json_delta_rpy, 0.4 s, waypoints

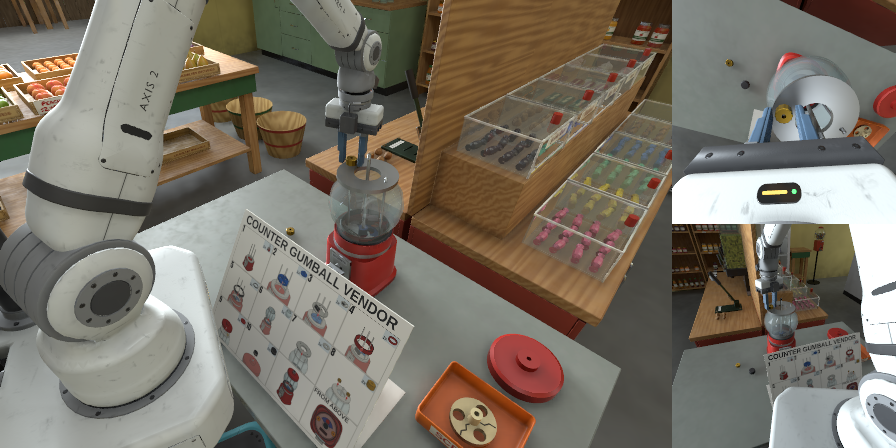R 531 278 331, -1 1 -100, 70 -72 -1, 32. Base. Camera 191 -361 722, 34 70 -63, 91 -42 2

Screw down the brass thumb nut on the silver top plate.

{"arm": {"position": {"x": -0.6, "y": 0.3, "z": 0.3}, "rotation": {"roll": 0.1, "pitch": -0.5, "yaw": 55.7}}, "base": {"forward": 0.1, "left": 0.0, "turn_left": 0.0}}
